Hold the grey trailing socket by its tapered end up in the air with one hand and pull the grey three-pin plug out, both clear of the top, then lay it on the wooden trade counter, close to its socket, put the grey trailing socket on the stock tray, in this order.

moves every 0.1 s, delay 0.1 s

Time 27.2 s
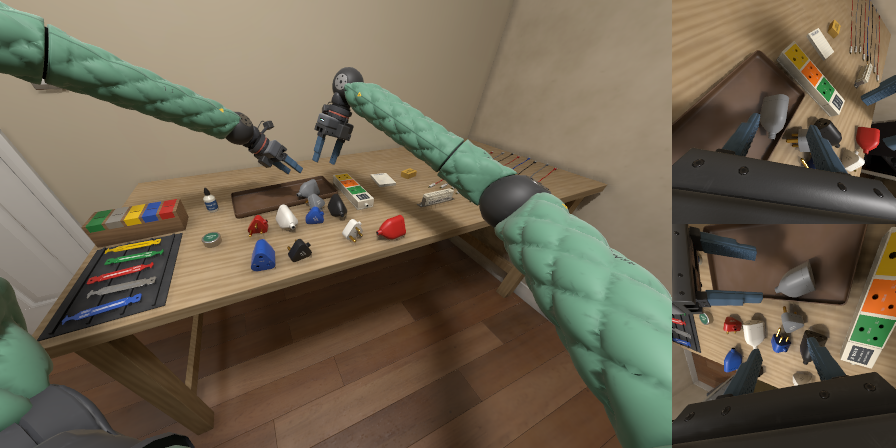C537 R490566422467593484569535564064e591559345 L462575435563572530569466436065e363479321

L495484496
L499492499
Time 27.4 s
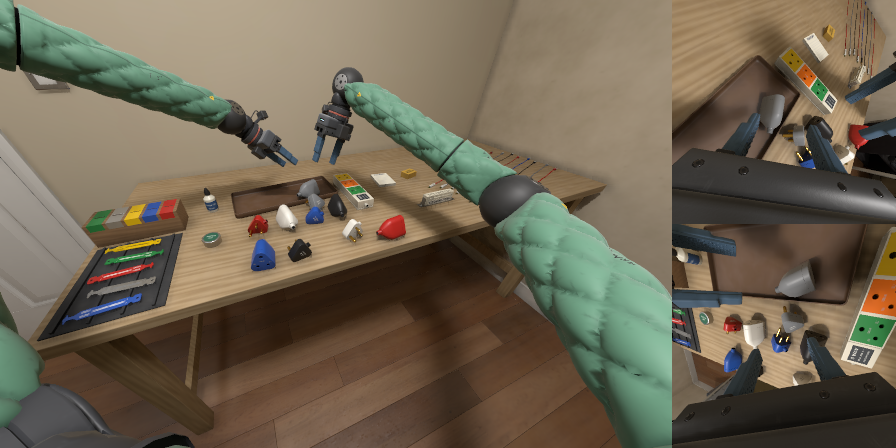C537 R490566422467593484569535564064e591559346 L460571434563572530569466436065e362478320

hold
hold
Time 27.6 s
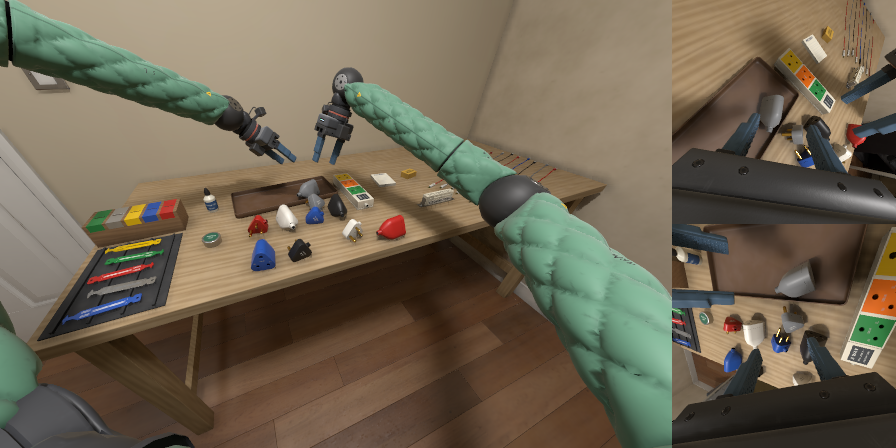C537 R490567422467593484569535564064e591559346 L460570434563572529569466436065e362477319

hold
hold
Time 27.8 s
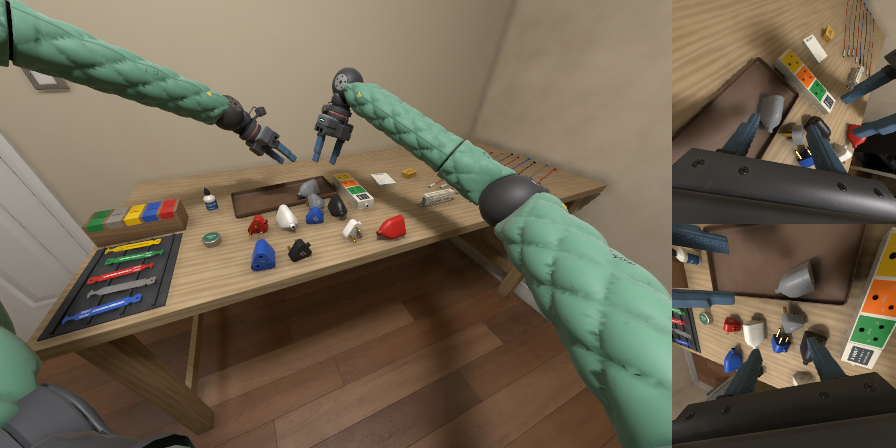C537 R490567422467593484569535564064e591559345 L460570434563572529569466436065e362477319

L501498498
L501498498
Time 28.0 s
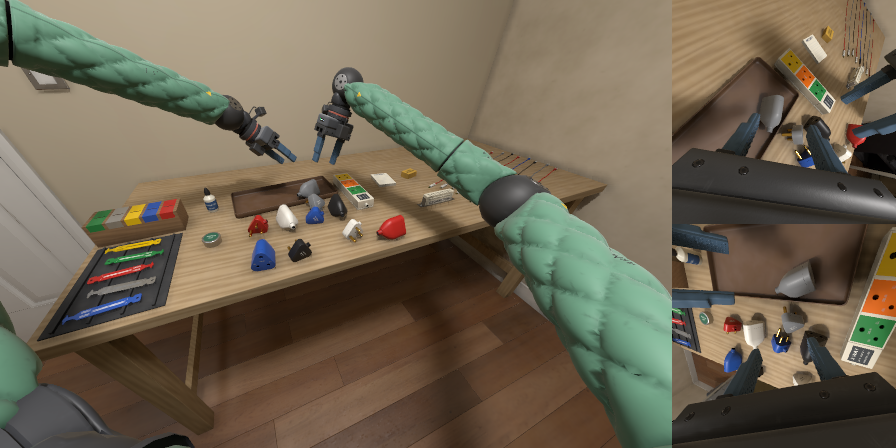C537 R490566422467593484569535564064e591559345 L460570434563572529569466436065e362477319

hold
hold
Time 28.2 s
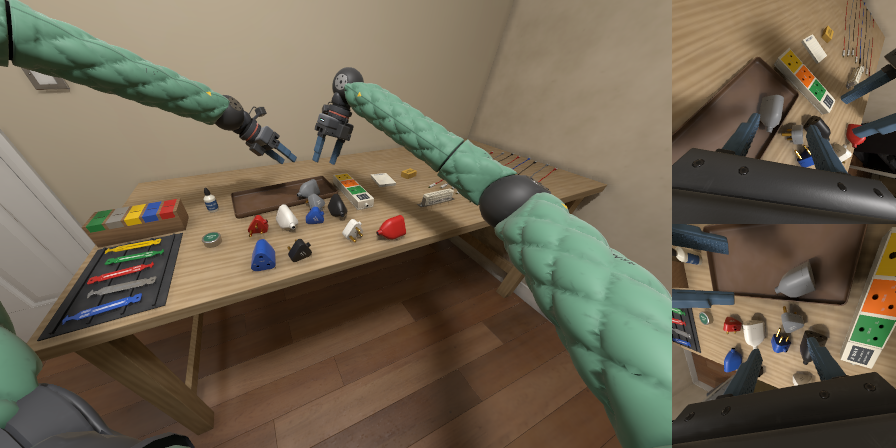C537 R490566422467593484569535564064e591559345 L460570434563572529569466436065e362477319

hold
hold
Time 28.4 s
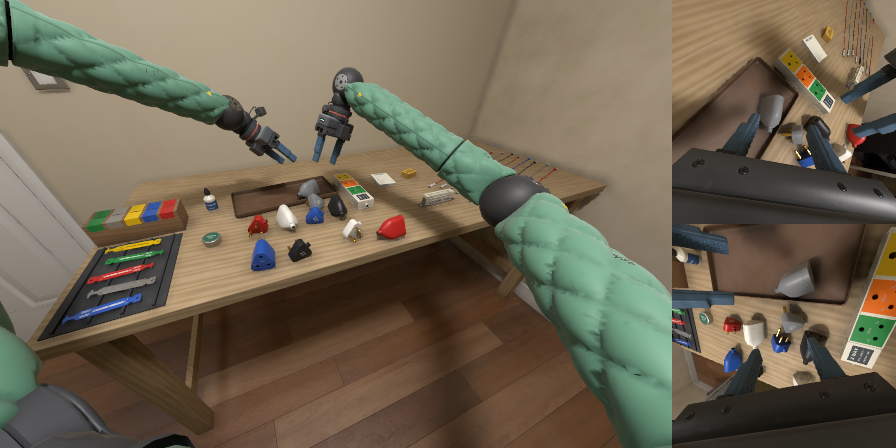C537 R490566422467593484569535564064e591559345 L460570434563572529569466436065e362477319

hold
hold
hold
hold
L501498499
hold
hold
L501498498
done
